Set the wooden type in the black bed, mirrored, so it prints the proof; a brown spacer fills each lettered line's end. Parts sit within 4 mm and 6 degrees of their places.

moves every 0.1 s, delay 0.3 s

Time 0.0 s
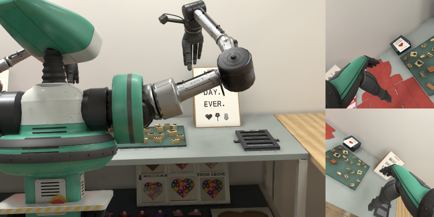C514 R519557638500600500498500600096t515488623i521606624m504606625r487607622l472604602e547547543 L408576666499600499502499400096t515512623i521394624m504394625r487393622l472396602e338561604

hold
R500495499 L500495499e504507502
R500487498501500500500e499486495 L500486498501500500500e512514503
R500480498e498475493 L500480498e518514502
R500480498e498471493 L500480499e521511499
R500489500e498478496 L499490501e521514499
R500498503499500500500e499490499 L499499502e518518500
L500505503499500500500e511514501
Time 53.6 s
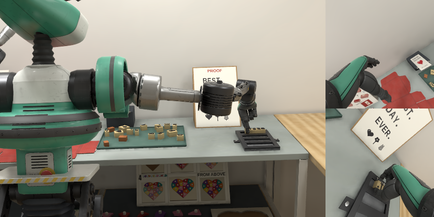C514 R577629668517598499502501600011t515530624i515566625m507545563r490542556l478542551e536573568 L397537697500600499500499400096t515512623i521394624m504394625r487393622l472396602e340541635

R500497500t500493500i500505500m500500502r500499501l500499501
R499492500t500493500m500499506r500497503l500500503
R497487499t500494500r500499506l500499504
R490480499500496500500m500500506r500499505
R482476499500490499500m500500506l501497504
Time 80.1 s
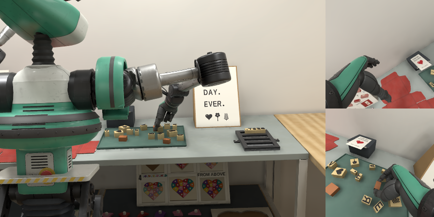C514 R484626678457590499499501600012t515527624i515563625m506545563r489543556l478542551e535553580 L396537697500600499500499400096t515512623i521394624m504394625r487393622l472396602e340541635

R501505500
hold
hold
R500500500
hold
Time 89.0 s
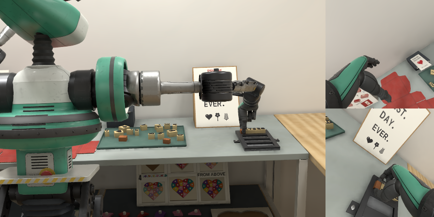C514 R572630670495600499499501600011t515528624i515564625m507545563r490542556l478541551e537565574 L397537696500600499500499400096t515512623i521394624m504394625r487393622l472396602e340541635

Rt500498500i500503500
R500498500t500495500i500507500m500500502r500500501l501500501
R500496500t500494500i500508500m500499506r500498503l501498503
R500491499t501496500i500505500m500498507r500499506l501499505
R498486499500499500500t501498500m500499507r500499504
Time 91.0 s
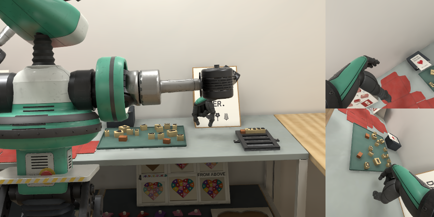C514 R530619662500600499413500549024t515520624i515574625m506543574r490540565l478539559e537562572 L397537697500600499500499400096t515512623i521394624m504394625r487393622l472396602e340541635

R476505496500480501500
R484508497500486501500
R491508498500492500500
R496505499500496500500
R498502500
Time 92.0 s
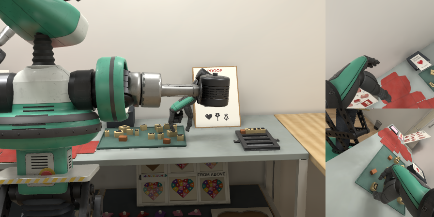C514 R509623658500600500400500493024t515520624i515574625m506543574r490540566l478539559e535569581 L397537697500600499500499400096t515512623i521394624m504394625r487393622l472396602e340541635

R500510501t500504500m500501499
Rt500500501i500499500m500501500
Rt500503500i500496500
Rt500504500
Rt500504500
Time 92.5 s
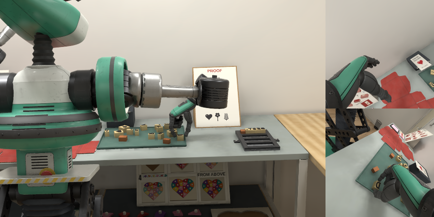C514 R509629659499600499400499493016t515525624i515569625m506543574r490540566l478539559e535571582 L397537697500600499500499400096t515512623i521394624m504394625r487393622l472396602e340541635

R500493500t500502500
R500485499t500506498i500494498m500500499r500500499l501500499
R501479498t500510497i501489497m500500497r500500497l501500497
R503477496500501500500t501511497
R510481490500505500500t501511497i502489497m500500497r500500497l501500497
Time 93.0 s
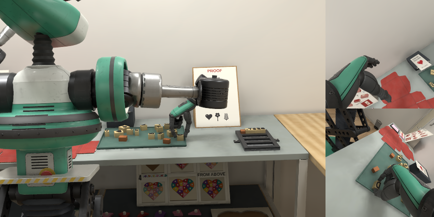C514 R509628659500600499400499493013t515528625i516567625m506544574r490540566l478539559e535571582 L397537697500600499500499400096t515512623i521394624m504394625r487393622l472396602e340541635

R517486484500510501500m500500497r500500497
R526492477501517503500m500500497l500500498
R534496472502522504500i501489497m500500497r500500497l500500498
R541498471502527504500
R543499472503531504500m500500497r499501497l500501498
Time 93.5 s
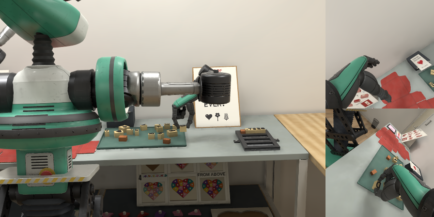C514 R513618655499600499400499501011t515529624i516565625m506544570r491540561l479540555e537565576 L397537697500600499500499400096t515512623i521394624m504394625r487393622l472396602e340541635

R544500476503533503500
R544500480504533503500m500500497l500501498e492486468
R544500485504532503500e494501470
R544500490504532503500m500501498r500502499l500501499e494509472
R543501495504532502500e495513477
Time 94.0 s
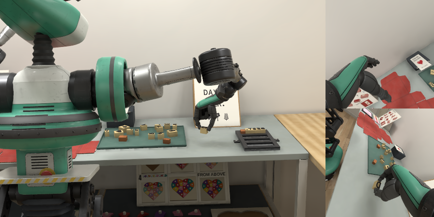C514 R533617642493600505413491549011t515529624i516565625m506544565r490540557l479541552e535546555 L397537696500600499500499400096t515512623i521394624m504394625r487393622l472396602e340541635

R542501499505532501500e495514479
R542500504505531501500e497515486
R542500509505529500500e500513495
R542499516504525499500
R542499520503520499500
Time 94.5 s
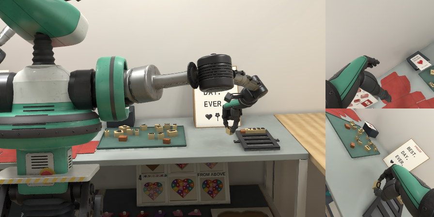C514 R554618639494599516451484586011t515529624i515565625m506545563r490542556l478542551e532550542 L397537696500600499500499400096t515512623i521394624m504394625r487393622l472396602e340541635

R540500524502513499500
R537499526501508498500
R531502524
R523507520
R515509515
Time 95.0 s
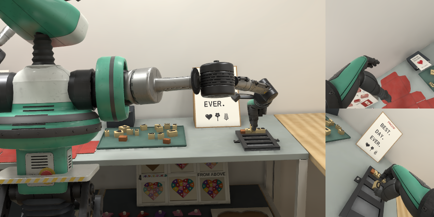C514 R579618648502597524496476597011t515529624i515565625m506545563r490542556l478542551e535555547 L397537696500600499500499400096t515512623i521394624m504394625r487393622l472396602e340541635

R508508509500500499500
R503504504
hold
R500500500
hold
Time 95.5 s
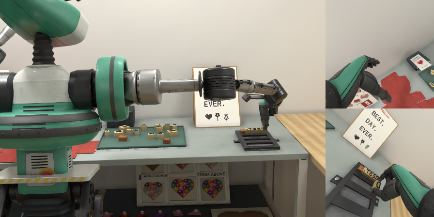C514 R591621657504597524499476597011t515529624i515565625m506545563r490542556l478542551e537561562 L397537697500600499500499400096t515512623i521394624m504394625r487393622l472396602e340541635

R500501500
R499507501500502499500
R498513502499503499500
R498513501
R498510499500501500500
R500506496
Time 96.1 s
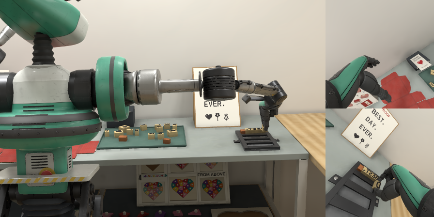C514 R591623658505597524500476597011t515529624i515565625m506545563r490542556l478542551e537561562 L397537697500600499500499400096t515512623i521394624m504394625r487393622l472396602e340541635

R500502494499500500500
R500499498493500500500
R499500502487500500500
R500501505484500500500
R500501505484500500500
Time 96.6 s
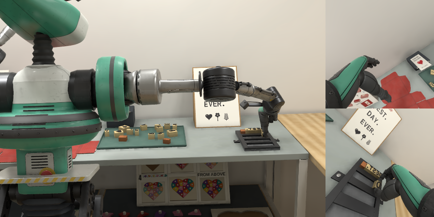C514 R590627657506597523502477597011t515530624i515566625m506545563r490542556l478542551e537561562 L397537697500600499500499400096t515512623i521394624m504394625r487393622l472396602e340541635

R502501503490500500500
R503501502496500500500
R503500501
R503500501500500501500
hold
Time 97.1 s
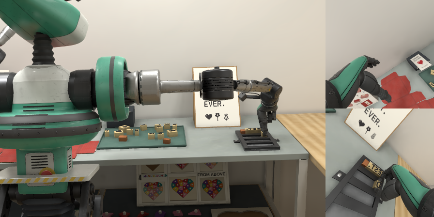C514 R590628658506600499501501600011t515530624i515566625m506545563r490542556l478542551e537563571 L397537697500600499500499400096t515512623i521394624m504394625r487393622l472396602e340541635

hold
hold
hold
Rt501505499i501494499
R500500500t500501500i500499500
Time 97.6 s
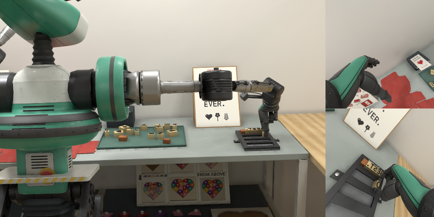C514 R592629658505600498501501600011t515530624i515566625m506545562r490542556l478542551e537564574 L397537697500600499500499400096t515512623i521394624m504394625r487393622l472396602e340541635

Rt500499500i500501500
R500499500t500499500i500502500
R500498499t500498500i500502500
R500497499t500498500i500503500
R499493498t500493500i500505500m500499504r500500503l501498502
R497487499500499500500m500499506r500499504l501497503
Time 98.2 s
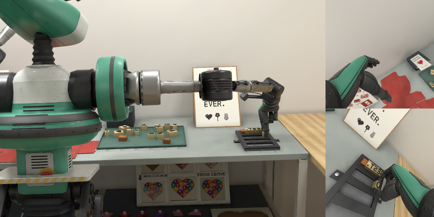C514 R592629659505600499501501600014t515528624i515567625m506545562r490542556l478542551e537564574 L397537697500600499500499400096t515512623i521394624m504394625r487393622l472396602e340541635

R490479502500496500500m500500506r500497504l500499504
R481476506500493500500t500498500i500501500m500500506r500499505l500499504
R468483512500487499500m500500505r500500504
R457493517500481498500m500499504r500501503
R449499520500476498500m500500502r500500502l501500502
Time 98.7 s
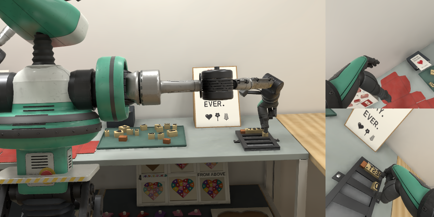C514 R590623659505600499499501600023t515521624i515573625m506544568r490541560l479539554e537563571 L397537697500600499500499400096t515512623i521394624m504394625r487393622l472396602e340541635

R444500520501473498500m500500501r500500502
R441500520502472498500
R441500520502472498500l500500501
R441500520502471498500
R441500520502471498500
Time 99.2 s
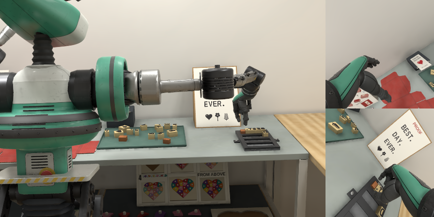C514 R567619666510600502464501593024t515520624i515573625m506544574r490540565l479539558e537561569 L397537697500600499500499400096t515512623i521394624m504394625r487393622l472396602e340541635

R441500520502472498500
R442500520502472499500
R442500519502472499500
R442500520503472499500e493507531
R442500520503472500500e491504534
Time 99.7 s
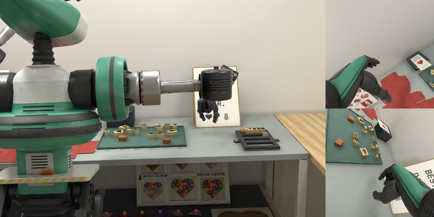C514 R535619676511599512422501562024t515520624i515573625m506543574r490541566l479539559e537564576 L397537697500600499500499400096t515512623i521394624m504394625r487393622l472396602e340541635

R442499520503472500500e488505536
R442500520503472500500
R443500520503472500500
R447500518503473500500
R451500516503475501500
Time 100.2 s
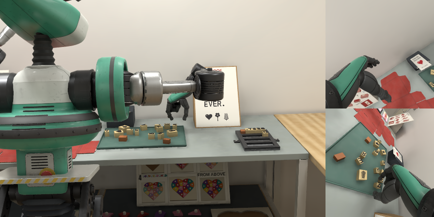C514 R507619685504598520402500520024t515520624i515573625m506543574r490541566l479539559e532567593 L397537696500600499500499400096t515512623i521394624m504394625r487393622l472396602e340541636

R459504514502479501500
R469508511502483501500
R480509507501488500500
R489508503501493500500
R495505501
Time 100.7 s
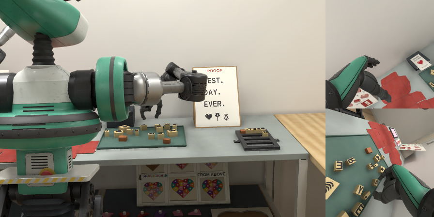C514 R476619695491597525405500468024t515520624i515573625m506543574r490541566l479539559e519572613 L397537697500600499500499400096t515512623i521394624m504394625r487393622l472396602e340541635

Re500497500
R500500500500500500500
hold
hold
R500508500t500502500i499498500
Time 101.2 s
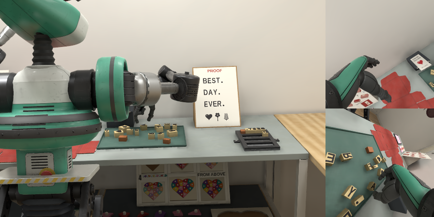C514 R470623697488596525410500456024t515520624i515573625m506543574r490541566l479539559e514573618 L397537697500600499500499400096t515512623i521394624m504394625r487393622l472396602e340541635

R500516501t500508500i499492500
R500515501t500502500i500498500
R500509501500499499500t501506499i501494499m500500499r500500499l500501499
R500504500t500502500i500495500m500500501r500499500l500500501
R500501499500500500500t500503500i500496500m500500501l500500501
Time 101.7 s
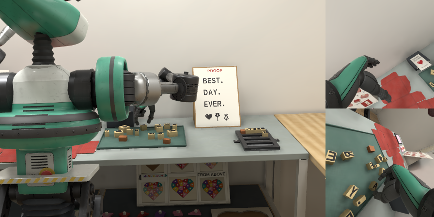C514 R470626697488596524410500456020t515523624i515571625m506543574r490541566l479539559e514574618 L397537697500600499500499400096t515512623i521394624m504394625r487393622l472396602e340541635

Rt500502500i500499500r500500501
R501498500t500501500i500497499
R500492500t501506499i501493498m500500498r500501498l501501498
R500485500t501510497i501489497m500500497r500500497
R501480499t501511497m500500497r500500497l501500497
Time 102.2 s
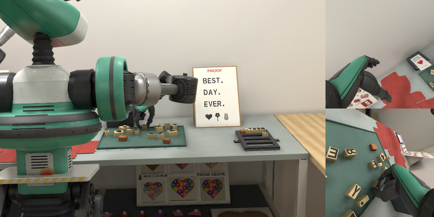C514 R470629697488596524410500456013t515527624i515566625m506543574r490540566l478539560e513575619 L397537697500600499500499400096t515512623i521394624m504394625r487393622l472396602e340541635

R505478498500501500500t501511497i502489497m500500497r500500497l500500497
R512481495499504501500m500500497r500500497
R521485491499508501500m500500497r500500497l500500498
R533492487500514502500m500500497r500500497l501501498e524494473
R543497484500519503500e528494463
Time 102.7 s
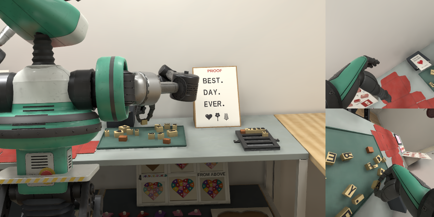C514 R471621697488596525410500457011t515528624i515564625m506544571r490540563l479539556e514573618 L397537697500600499500499400096t515512623i521394624m504394625r487393622l472396602e340541635

R549500481500524503500m500500497r500501497l500501498
R552500479500526503500
R554499478501527504500m500500497l500500498
R554499479501528504500m500501498r499501499l500501498
R554500479502528503500
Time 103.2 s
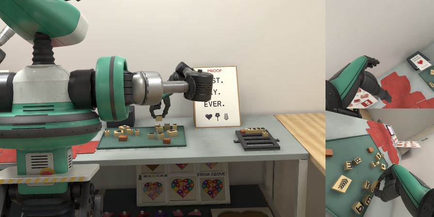C514 R487617692491596526402497479011t515528624i516564625m506544567r491540559l479541554e527570603 L397537697500600499500499400096t515512623i521394624m504394625r487393622l472396602e340541635

R553500479502528503500
R554499479502528502500i501490497m500501499r500502499
R554499479502527502500
R553499479503527502500
R553500479503528502500
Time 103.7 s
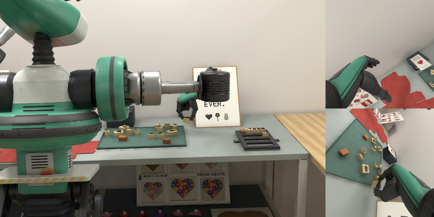C514 R519618680501595530407490534012t515528624i516564625m506545563r490542556l478542551e536565578 L397537697500600499500499400096t515512623i521394624m504394625r487393622l472396602e340541635

R553500479503528501500e498491472
R553499480503528501500
R553499480504528501500
R553500479503527500500
R550500480503526499500
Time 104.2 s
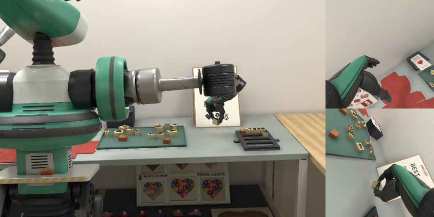C514 R548618670513594531436485575012t515528624i516564625m506545562r490543556l478542550e537558560 L397537697500600499500499400096t515512623i521394624m504394625r487393622l472396602e340541635

R545499483503525499500
R536501486503521499500
R528504490502517499500
R518508494501512499500
R510508497501507499500
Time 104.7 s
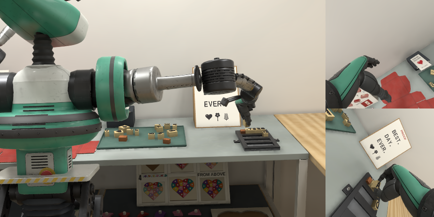C514 R576618661526593526480479596012t515528624i516564625m506545562r490543556l478542550e536553553 L397537696500600499500499400096t515512623i521394624m504394625r487393622l472396602e340541635

R504505498
hold
hold
hold
R500509500500502500500
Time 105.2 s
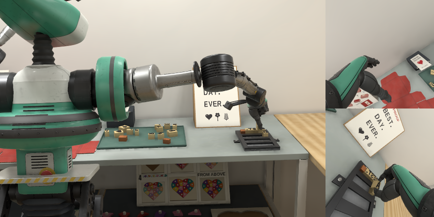C514 R585621658532592523498477597012t515528624i516564625m506545562r490543556l478542550e535551554 L397537697500600499500499400096t515512623i521394624m504394625r487393622l472396602e340541635

R500517501500504500500
R500517500
R500510499
R500505496
R500502494499500500500
